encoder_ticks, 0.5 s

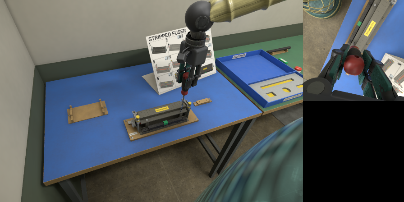R joints 155 63 17 132 -78 -66 145, 523 -371 240, 0 0 -100, 99 -11 0, 31. Torso joints 702. Base. Camera 174 101 671, 55 -47 -69, -63 -78 3
3812,2761,2236,3546,1164,1294,3699,31,702,0,0,2048

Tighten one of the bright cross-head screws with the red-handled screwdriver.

3812,2785,2250,3549,1151,1273,3336,22,702,0,0,2048
